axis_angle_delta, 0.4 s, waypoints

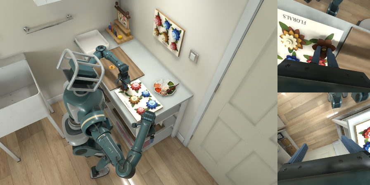R 331 -338 182, 0 1 -100, -1 100 1, 110. L 359 160 86, -1 0 -100, -26 97 0, 21. Base. Camera 35 -843 1335, 26 57 -78, 92 -39 2

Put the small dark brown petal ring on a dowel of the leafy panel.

right position: 0.0 0.0 0.1
left position: -0.1 -0.3 -2.9; rotation: -0.85 -0.51 0.12 0.2; gripper: 1.6
base: 0.0 0.0 0.0
